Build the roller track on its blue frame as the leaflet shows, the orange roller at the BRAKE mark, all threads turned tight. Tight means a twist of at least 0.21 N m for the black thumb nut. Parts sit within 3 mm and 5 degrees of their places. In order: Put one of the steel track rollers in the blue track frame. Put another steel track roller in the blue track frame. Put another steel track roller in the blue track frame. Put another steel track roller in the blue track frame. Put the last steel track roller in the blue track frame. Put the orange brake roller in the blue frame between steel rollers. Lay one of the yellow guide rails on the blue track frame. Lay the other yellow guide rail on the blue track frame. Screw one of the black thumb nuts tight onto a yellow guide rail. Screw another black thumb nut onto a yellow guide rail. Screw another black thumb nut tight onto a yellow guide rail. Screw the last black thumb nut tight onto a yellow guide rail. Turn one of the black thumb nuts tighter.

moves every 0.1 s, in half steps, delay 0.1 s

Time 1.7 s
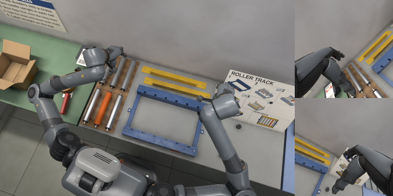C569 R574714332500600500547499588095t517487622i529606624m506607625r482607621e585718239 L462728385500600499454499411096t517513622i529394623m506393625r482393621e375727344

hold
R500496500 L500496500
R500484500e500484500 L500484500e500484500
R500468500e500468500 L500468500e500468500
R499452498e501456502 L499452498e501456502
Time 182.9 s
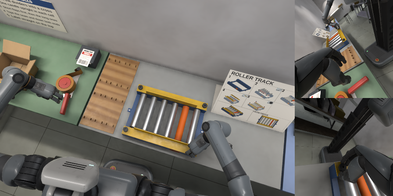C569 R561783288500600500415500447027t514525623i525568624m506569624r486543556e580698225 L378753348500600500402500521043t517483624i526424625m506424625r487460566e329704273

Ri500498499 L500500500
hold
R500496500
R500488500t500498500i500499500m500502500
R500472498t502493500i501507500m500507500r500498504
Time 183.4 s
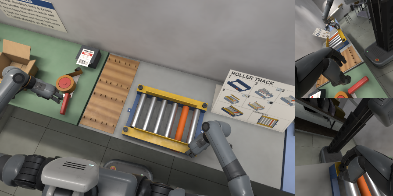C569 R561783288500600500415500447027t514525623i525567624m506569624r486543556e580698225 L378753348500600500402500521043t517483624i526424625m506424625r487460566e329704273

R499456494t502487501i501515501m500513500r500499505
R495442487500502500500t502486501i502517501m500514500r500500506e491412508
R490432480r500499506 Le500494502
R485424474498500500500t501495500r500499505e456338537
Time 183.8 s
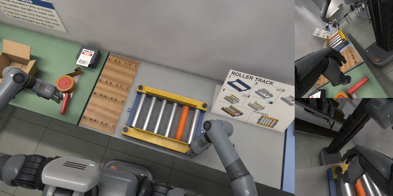C569 R561775286500600500415500448050t515513624i527580625m506581625r487542561e580686225 L378753348500600500402500521043t517483624i526424625m506424625r487460566e329704273

R479420463i500501500e433340531
R476422458500500500500r500500502e427372500 L498502500
R477436456e442420475
R481454457e459456465 L502498498
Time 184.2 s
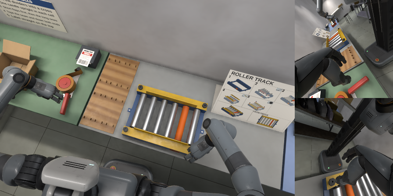C569 R556758279501600500415501448059t516509624i527585625m506585624r487540566e567654230 L378754348500600500402500521043t517483624i526424625m506424625r487460566e329704273

R488472468e476478470
R493484483e488490480
R497494494
hold
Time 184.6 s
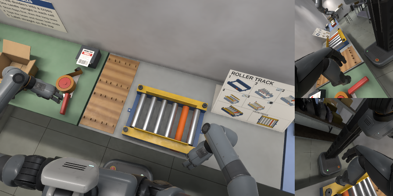C569 R553751272500600500415500448059t516509624i527585625m506585624r487540567e560647224 L378753347500600500402500521043t517483624i526424625m506424625r487460566e329704273

R498500500 L498500498
R500500500
hold
hold
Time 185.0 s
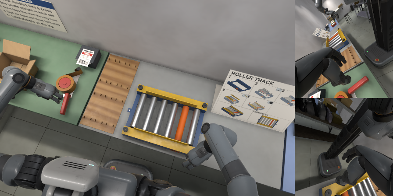C569 R553751272500600500415500448059t516509624i527585625m506585624r487540567e560647224 L378753347500600500402500521043t517483624i526424625m506424625r487460566e329704273

R498500502t500501500 L500500502
R487502509500496500500t500506500i499494500m500494500e511514496
R472506516500492500500t500511500i499489500m500489500e523528493
R448512526500486500500t501508500i500496500m500496500r500500499e538544505
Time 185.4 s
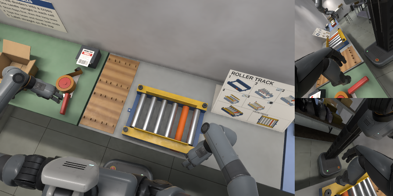C569 R552751273500600500415500447057t516510624i527584625m506584625r487540567e561648223 L378753348500600500402500521043t517483624i526424625m506424625r487460566e329704273

R428518538500480502500t501500500i500499500m500499500r500499500
R415520545500476502500t500502500i500497500m500497500
R411520546500476502500t500508499i499494499m500494499r500500499
R410520548500476500500t500501500i500499500m500499500r500501500e565680551
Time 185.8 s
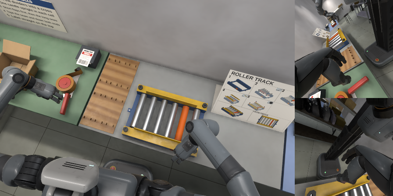C569 R538755280500600499424500435045t517516624i526578625m506578625r487540567e573663227 L378753348500600500402500521043t517483624i526424625m506424625r487460566e329704273

R408522550502476500500t500503500i500498500m500498500e541686576 L502500500
R404522551502474502500t500499500i500500501m500500501r500500501e509662598
R402522550500474502500i500499500m500499500e485624613 L498502500
R400520550500474500500t500499500
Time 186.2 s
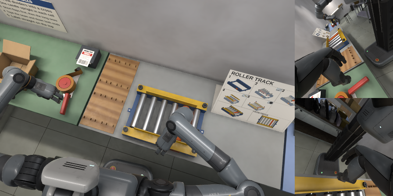C569 R519759291500600500436500423037t517520624i526574625m506574625r487541567e581700242 L379753348500600500402500521043t517483624i526424625m506424625r487460566e329703273

R404520549502474500500
R405522547502474502500
R407522547500474502500
R407524546500474502500e422538601 L502498500
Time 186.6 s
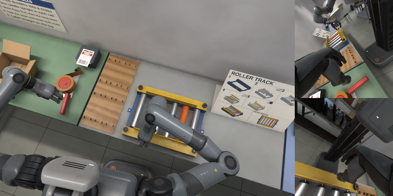C569 R498764302501600500452500412037t517520623i526574625m506574624r487540567e571719267 L378753348500600500402500521043t517483624i526424625m506424625r487460566e329704273

R407528546502474502500e423508598
R413538545502476502500e423500586
R421544542502478500500
R443538529500484502500
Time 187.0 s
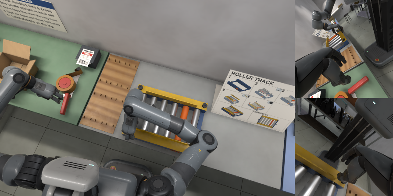C569 R479770312501600500470500405037t517519623i526574625m506574624r487540567e554724288 L378753348500600500402500521043t517483624i526424625m506424625r487460566e329704273

R465526517500490502500
R485514509
hold
hold
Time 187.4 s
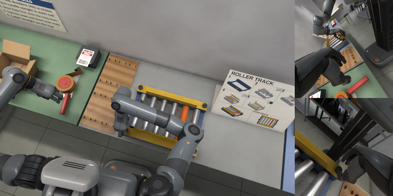C569 R470777317501600499478499402037t517519623i526574625m506574624r487540567e544726295 L378753348500600500402500521043t517483624i526424625m506424625r487460566e329704273

hold
hold
R500506498
R500514498
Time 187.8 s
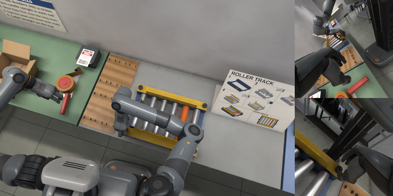C569 R470777317500600500478500402037t517519623i526574625m506574624r487540567e544726295 L378753348500600500402500521043t517483624i526424625m506424625r487460566e329704273

R500524500 L500500500
R500530500t500503500i500497500m500497500
R500526500t500505500i500495500m500495500
R500518500
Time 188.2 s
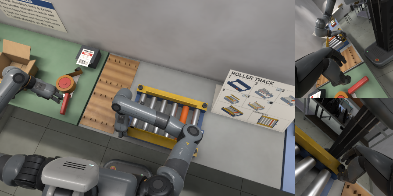C569 R470782317500600499478499402035t517521624i526572625m506573624r487540567e544728294 L378753348500600500402500521043t517483624i526424625m506424625r487460566e329704273

R500510500t500504500i500495500m500495500
Rt500504500i500495500m500495500
Rt500504500i500495500m500495500
Rt500504500i500498500m500495500
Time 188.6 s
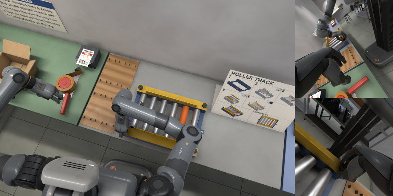C569 R470784317500600499478500402024t517526624i525567625m506567625r487540567e543729294 L378753348500600500402500521043t517483624i526424625m506424625r487460566e329704273

Rt500499500m500499500
Rt501511497i499494498m500495498r500500498
R500498502500504500500t502523492i499488496m500489495r500500497 L500500500
R500498500500526500500i499488496
R500498498500552500500t502522493i499487496m500488495r500500497
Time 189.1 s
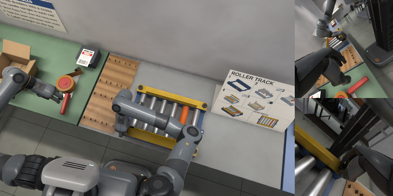C569 R470784317500600499475500403019t517529623i525565624m506565624r487540565e543729293 L378753348500600500402500521043t517483624i526424625m506424625r487460566e329704273

R500498498502564500500t503523492i499487496m500487495r500500497
R500498498500562500500t505526490i499485495m500486494r500500497
R498498498500538502500t506530488i499484495m500484493r500500497
R498498500500514502500t507531488r500500497
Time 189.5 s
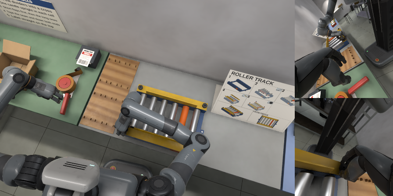C569 R470784316500600499437500423018t514529623i525564624m506565624r487540561e551731286 L378753348500600500402500521043t517483624i526424625m506424625r487460566e329704273

Rt508531488
Rr500501498
R498498500500504500500
R498498500500526500500
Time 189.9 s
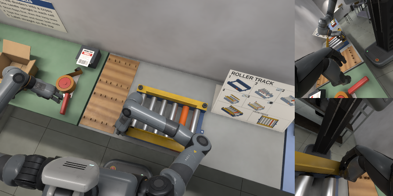C569 R470784316500600500435500424018t514529623i525564624m506564624r487541558e552732284 L378753348500600500402500521043t517483624i526424625m506424625r487460566e329704273

R498498500500552500500t508531487r500501499
R498498498500564500500
R498498498500562500500
R498498500500538500500
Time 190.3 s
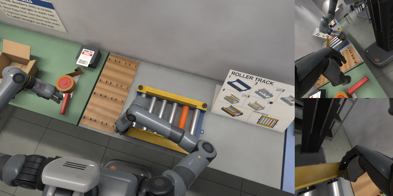C569 R470784316500600500412500453018t513529623i525564624m506564624r487542557e558733278 L378753348500600500402500521043t517483624i526424625m506424625r487460566e329704273

R498498500500516500500t511531487r500501499
hold
hold
R498498500500528500500t513532487
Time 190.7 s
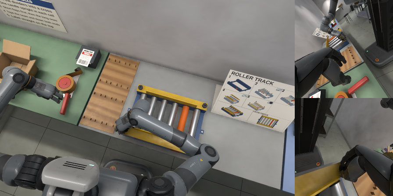C569 R470784316500600499407500463018t512529623i525563624m506564624r486543556e560734273 L378753348500600500402500521043t517483624i526424625m506424625r487460566e329704273

R498498500500554500500
R500498498500566500500
R499498496500562500500
R499496496500540500500
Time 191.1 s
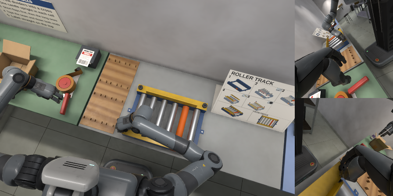C569 R470784316500600499400500499018t512529623i525564624m506563624r486543556e563735266 L378753348500600500402500521043t517483624i526424625m506424625r487460566e329704273

Rt515532486
R500498498502504500500
hold
hold
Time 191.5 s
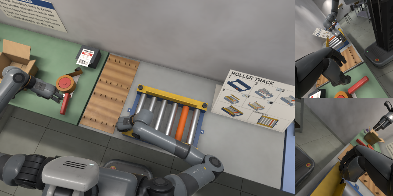C569 R470784316500600500401500510017t512529623i525563624m506564624r486543556e564737262 L378753348500600500402500521043t517483624i526424625m506424625r487460566e329704273

Rt512525492i499488496m500489495
Rt505509499i500496499m500496499
Rt500499500i500501500m500501500
Ri500502500m500501500
Rt501499500i500502500m500502500
Rt501499500i500502500m500502500
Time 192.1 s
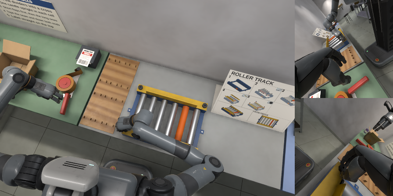C569 R469784316500600500401500511022t510526623i525565625m506565625r486543556e564737262 L378753348500600500402500521043t517483624i526424625m506424625r487460566e329704273

Rt501497500i500503500m500504500
Rt501497499
Rm500501500
R500500500t503499500i500501500r500498504
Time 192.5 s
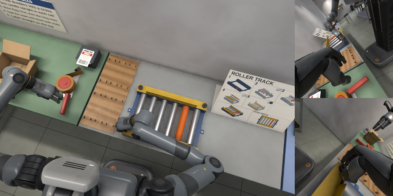C569 R470784316500600500401500511028t511524623i525568625m506569625r486543556e564737262 L378753348500600500402500521043t517483624i526424625m506424625r487460566e329704273

Rt504501501r500499505
Rt504501501r500499505
Rr500499506
hold
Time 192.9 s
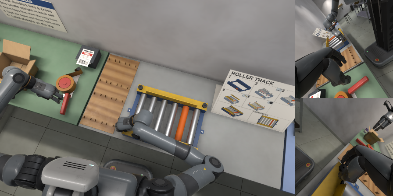C569 R470784316500600500401500511028t515524623i525569625m506569625r487542561e564737262 L378753348500600500402500521043t517483624i526424625m506424625r487460566e329704273

Rr500499504
R500496500m500501500
R500486500t501500500
R502472502
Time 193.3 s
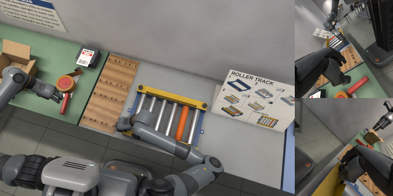C569 R470783316500600500401500511028t516524623i525569625m506569625r487540566e564737262 L378753348500600500402500521043t517483624i526424625m506424625r487460566e329704273

R507446507
R519426515
R536424530498502500500
R553436543498504500500
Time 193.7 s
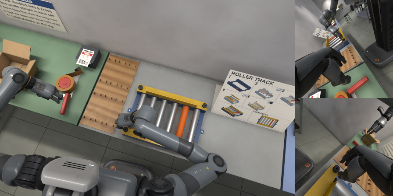C569 R472771318500600500401500511028t517524623i525569625m506569625r487540566e566732264 L378753348500600500402500521043t517483624i526424625m506424625r487460566e329704273

R570456544
R584472535500504500500
R595478516500504500500
R599480497500504500500
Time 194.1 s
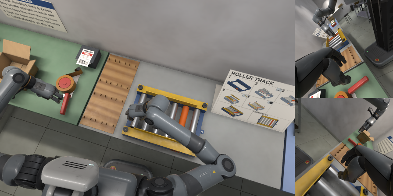C569 R488762326500600500401500514028t517524623i525569625m506569625r487540566e572723262 L378753348500600500402500521043t517483624i526424625m506424625r487460566e329704273

R602482480500506498500
R605482472500506498500
R604482468500504500500
R600482470498504500500e517420428
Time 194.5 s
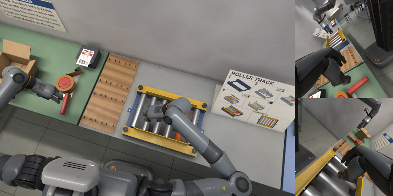C569 R510757322500600501402500518028t517524623i525569625m506569625r487540566e579712246 L378753348500600500402500521043t517483624i526424625m506424625r487460566e329704273

R587484475498504498500e509428441
R573486480500504498500
R552492484
R531496490
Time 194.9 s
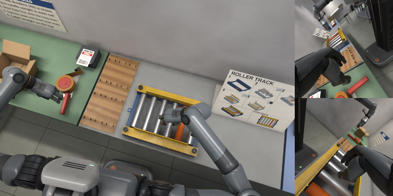C569 R528754316500600501402500520028t517524623i525569625m506569625r487540566e581697233 L378753348500600500402500521043t517483624i526424625m506424625r487460566e329703273

R513498495
hold
hold
R500500500
R502500500
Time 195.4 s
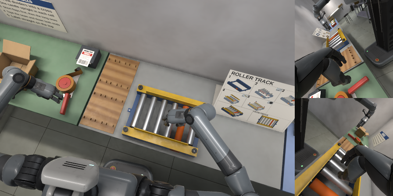C569 R530753316500600500402500520028t517524623i525569625m506569625r487540566e581694230 L378753348500600500402500521043t517483624i526424625m506424625r487460566e329703273

hold
hold
hold
hold
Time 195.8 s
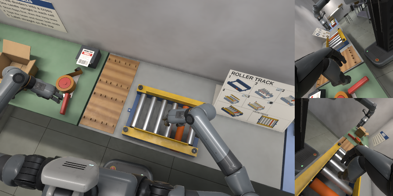C569 R530753316500600500402500520028t517524623i525569625m506569625r487540566e581694230 L378753348500600500402500521043t517483624i526424625m506424625r487460566e329703273

hold
hold
hold
hold
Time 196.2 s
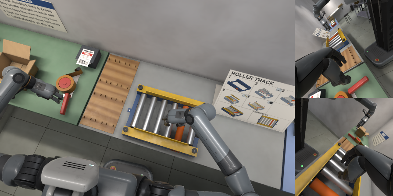C569 R530753315500600500402500520028t517524623i525569625m506569625r487540566e581694230 L378753348500600500402500521043t517483624i526424625m506424625r487460566e329703273

hold
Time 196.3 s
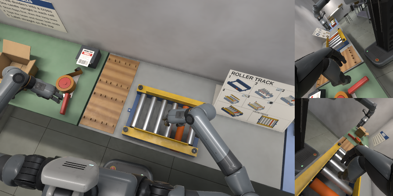C569 R530753315500600500402500520028t517524623i525569625m506569625r487540566e581694230 L378753348500600500402500521043t517483624i526424625m506424625r487460566e329703273

hold
hold
hold
hold
hold
hold
R498500500
hold
hold
hold
hold
R502500500
done
